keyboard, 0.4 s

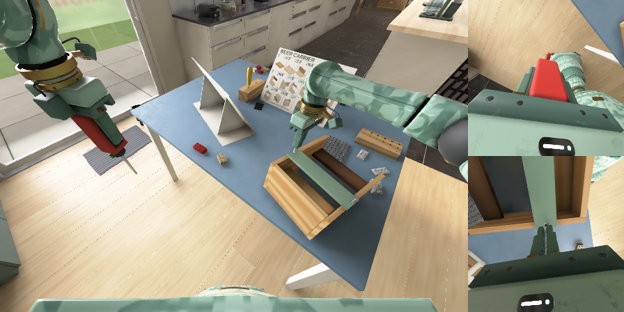R 214 424 410, -4 100 -9, -77 -9 -64, 5. L -273 258 273, 2 100 1, 96 -2 -26, 42. Base. Head 0 50. Camera 635, 0 77 64, 100 0 0

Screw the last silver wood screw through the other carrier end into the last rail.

R> d1 r8 w1 x5 L> x10
